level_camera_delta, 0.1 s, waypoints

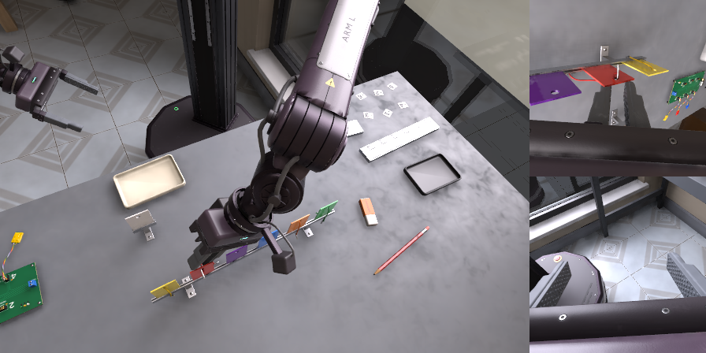R -378 603 525, 85 52 -3, -3 -1 -100, 110. L -57 521 144, -52 81 -28, -71 -59 -38, 14. Camera 1410, 8 86 51, 100 -9 0

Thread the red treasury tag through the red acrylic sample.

R500500500 L501499501500500499499
